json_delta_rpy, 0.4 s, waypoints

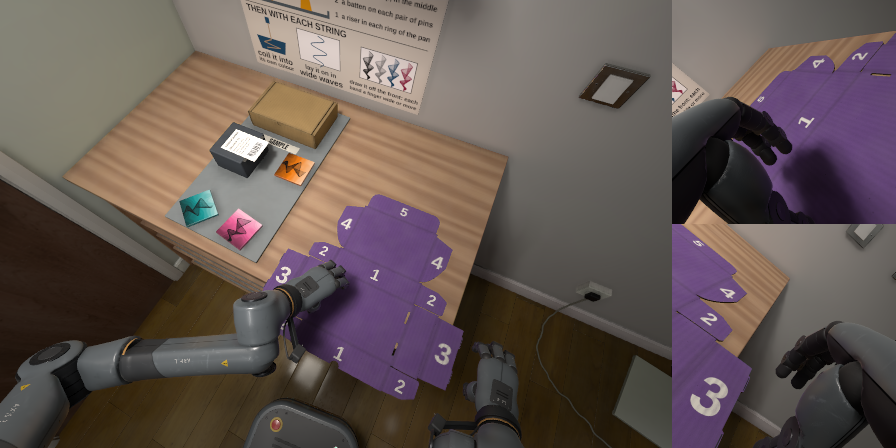R 475 -326 919, 21 -3 -98, 97 -14 21, 61, tips 17 8 123, 27 85 125, 6 85 125, -16 86 121. L 524 11 919, 16 -8 -98, -86 47 -17, 60, tips 17 -8 124, 27 -85 125, 6 -85 124, -16 -85 121. Base. Camera 367 -84 1636, 41 17 -89, 33 -94 -3

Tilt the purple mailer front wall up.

{"right": {"position": {"x": 2.1, "y": 0.3, "z": -1.2}, "rotation": {"roll": 0.0, "pitch": 0.2, "yaw": 0.0}, "thumb": {"thumb_x": -0.1, "thumb_y": -0.1, "thumb_z": 0.0}, "index": {"index_x": 0.1, "index_y": 0.2, "index_z": 0.0}, "middle": {"middle_x": 0.0, "middle_y": -0.5, "middle_z": 0.1}, "ring": {"ring_x": -0.3, "ring_y": -0.2, "ring_z": 0.0}}, "left": {"position": {"x": 2.2, "y": 1.6, "z": -1.2}, "rotation": {"roll": -0.1, "pitch": 0.2, "yaw": 0.0}, "thumb": {"thumb_x": -0.1, "thumb_y": 0.0, "thumb_z": 0.0}, "index": {"index_x": 0.2, "index_y": 0.2, "index_z": 0.0}, "middle": {"middle_x": 0.0, "middle_y": -0.2, "middle_z": 0.0}, "ring": {"ring_x": -0.3, "ring_y": 0.2, "ring_z": 0.0}}, "base": {"forward": -34.6, "left": 0.7, "turn_left": -2.3}}
